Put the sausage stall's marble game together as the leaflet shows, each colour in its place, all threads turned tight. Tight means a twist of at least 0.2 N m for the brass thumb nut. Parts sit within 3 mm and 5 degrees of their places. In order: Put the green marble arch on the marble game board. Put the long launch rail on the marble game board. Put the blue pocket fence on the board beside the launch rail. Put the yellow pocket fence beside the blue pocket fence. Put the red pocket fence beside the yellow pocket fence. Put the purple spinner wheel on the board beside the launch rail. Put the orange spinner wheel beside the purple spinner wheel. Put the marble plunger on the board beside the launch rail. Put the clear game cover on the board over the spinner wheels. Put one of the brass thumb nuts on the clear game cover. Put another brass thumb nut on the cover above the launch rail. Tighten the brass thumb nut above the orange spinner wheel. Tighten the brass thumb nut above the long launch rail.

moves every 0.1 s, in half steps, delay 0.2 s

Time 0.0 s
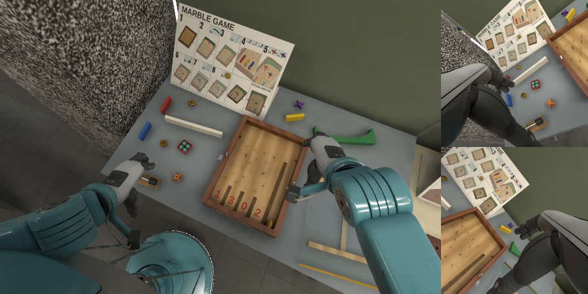C567 R550625290500600500518500598096t515488623i521606624m504606625e554564195 L456635280500600500482500402096t515512623i521394624m504394625e380592236

hold
R508496499t500506501i500494501m500494500 L491496505
R521492494497500499500t500511501i500489501m500488500 L479490512500504500500
R539486490497502497500t500511501i500488501m500488500 L461484521500506500500
R553478489494502496500t500512500i500488500m500488500 L447478528500508500500
R569472485494502496500t500512500i500489500m500488500 L430470537500510500500
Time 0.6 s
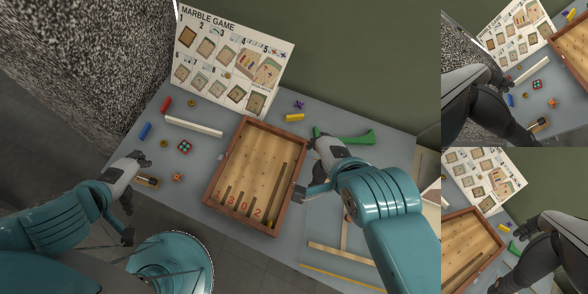C567 R553624289501600499518501598086t515496624i521597626m504598625e555563194 L453634282500600500480500402096t515512623i521394624m504394625e378592236

R585466481493504494500t500512500i500489500m500488500 L415464547500514500500e412482533
R592464478491504493500t500513500i500489500m500488500 L403460553500516500500e400470540
R593462480491504493500t500511500i500489500m500488500 L395456556500516500500e395460539
R583464482492504495500t500510500i500494500m500495500 L395456556500516500500e396450535
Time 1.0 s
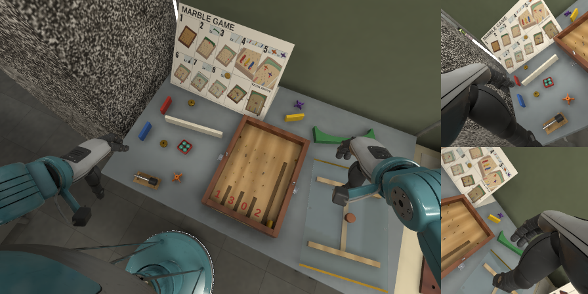C567 R568618285504600494521505598059t515509624i521583626m504584625e562554193 L437627290500600500471500404096t515512623i521394624m504394625e364590241

R569470485492504496500t500502500i500494500m500495500 L395456556500516500500e397438532
R553478489494502496500t500502500m500497500 L397456556500514500500
R540484492t500501500m500498500 L403458553498514501500
R523492493t501512498i500492498m500496499 L415464547498512501500
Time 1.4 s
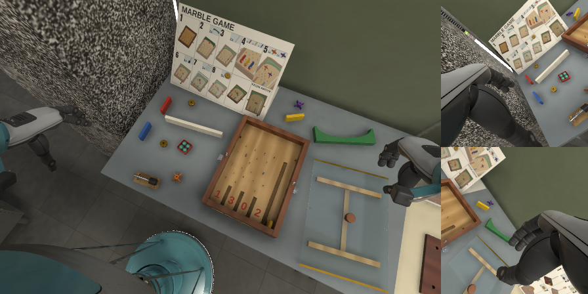C567 R585611281507599488524510597040t515519624i521574626m504575625e567542194 L415618302500600500460500408096t515512623i521394624m504394625e341579249

Rt500501500i500499500m500499500 L430470537500510500500
R502500499t500508499i500495499m500496499 L448478528500508500500
Rt499496501i500504501m500501501 L463484520500506500500
Rm500501500 L477492513
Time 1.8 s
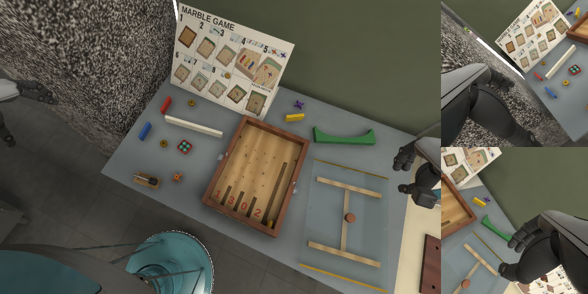C567 R589609280508599488524510597031t516524624i521569625m504572625e568540194 L398611312500600500453500412096t515512623i521394624m504394625e325565252

L489496506
Rt500498500
hold
hold
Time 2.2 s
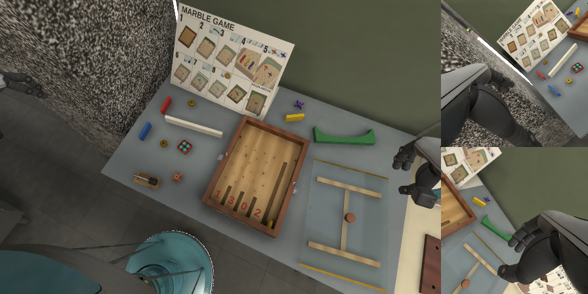C567 R589609280508599488524510597035t515522625i521572626m504572625e568540194 L394609314500600500451500413096t515512623i521394624m504394625e321560253

B501500502
B507497512
B517492528
B527487545
R505504509 B534484556
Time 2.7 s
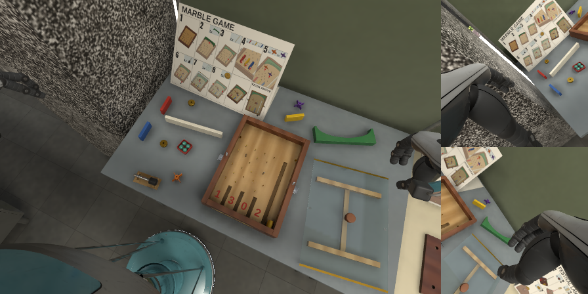C567 R588609285509599488521510597036t515521624i521572626m504573625e569540197 L392609314500600500453500412096t515512623i521394624m504394625e321560252

B537484559
B534485556
B527488545
B517492529
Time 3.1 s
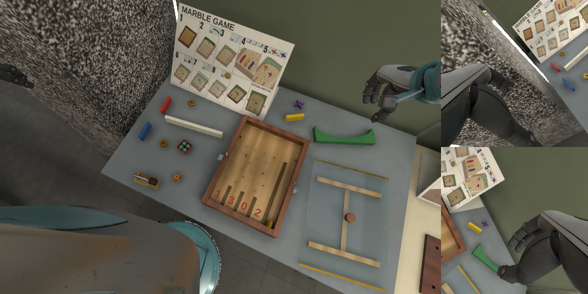C567 R583609324510599489505510599036t515521624i521572626m504573625e578540230 L386609320500600500469500405096t515512623i521394624m504394625e325560246

R500498494500500500500 B507497512
hold
hold
L499500498
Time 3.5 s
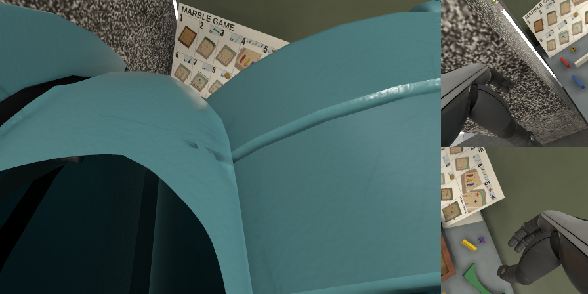C567 R578609341511599490497511599036t515521624i521572626m504573625e581540252 L381609322500600500476500403096t515512623i521394624m504394625e327560243

hold
hold
hold
hold
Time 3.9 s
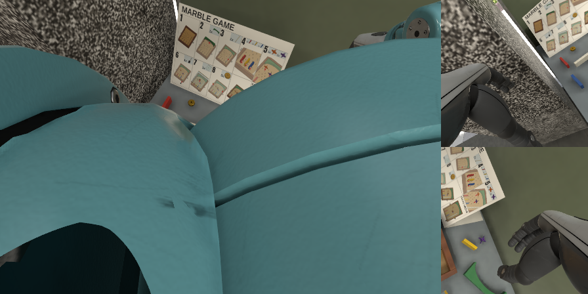C567 R578609339511599490497510599036t515521624i521572626m504573625e580540251 L381609321500600500476500403096t515512623i521394624m504394625e327560243

hold
hold
hold
R500502500 L500502500
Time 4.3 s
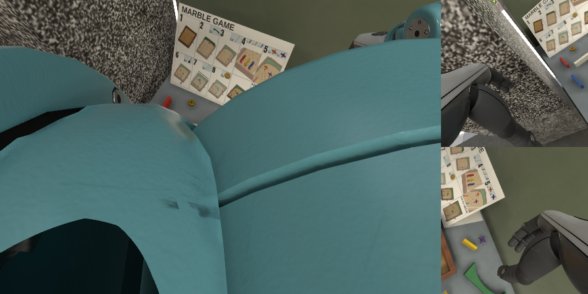C567 R578609339511599490497510599036t515521624i521572626m504573625e580540251 L381609321500600500476500403096t515512623i521394624m504394625e327560243

R500510500e500510500 L500510500e502512499
R500520500e500522500 L500520500e502524499
R500530500e499532498 L500530500e502534499
R500536500e499540498 L500536500e501542497
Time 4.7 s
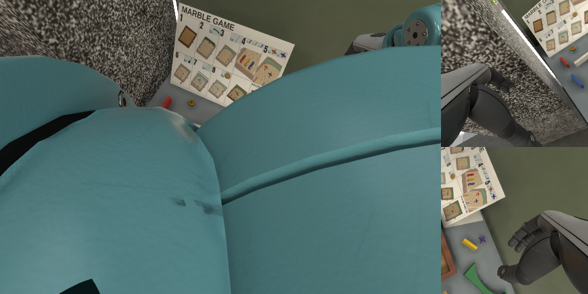C567 R578611340511599490497510599036t515521624i521572626m504573625e580540251 L381610321500600500476500403096t515512623i521394624m504394625e327560243

R500546500e500546500 L500546500e503548497
R500554500e498552501 L502554499e505552496
R500550500e498550501 L500552500e504548499
R500548500e498548501 L500548500e502546499
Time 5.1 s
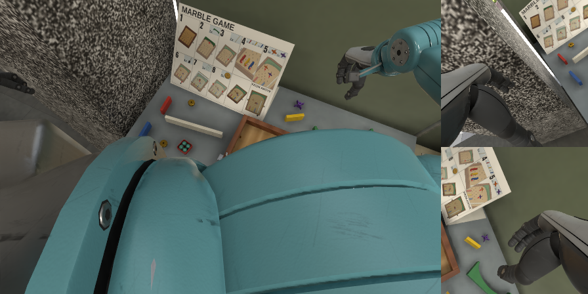C567 R578619339511599490497511599036t515521624i521572626m504573625e580549251 L381619321500600500476500403096t515512623i521394624m504394625e328569242

R500546500e500546500 L498544501e502544499
R500542500e500542500 L500540500e500544500
R500540500e500540500 L500540500e500544500
R500542500e500542500 L500544500e500544500
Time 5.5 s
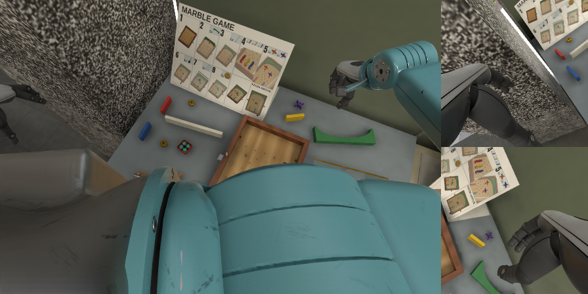C567 R578630340511599490497510599036t515521624i521572626m504573625e580559251 L381629321500600500476500403096t515512623i521394624m504394625e328579242

R500542500e500542500 L500544500e500544500
R500544500e501544502 L500544500e500544500
R500542500e501542502 L500542500e500544500
R500544500e501544502 L500544500e500544500
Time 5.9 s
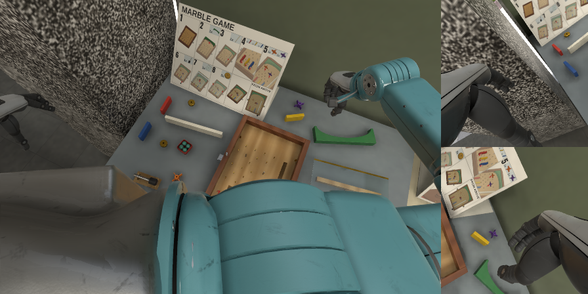C567 R578638339511599490497510599036t515521624i521572626m504573625e580568251 L381638321500600500476500403096t515512623i521394624m504394625e328588242

R500544500e501544502 L500544500e500546500
R500546500e500546500 L500544500e500546500
R500544500e500546500 L500544500e500546500
R500544500e500544500 L500544500e500544500
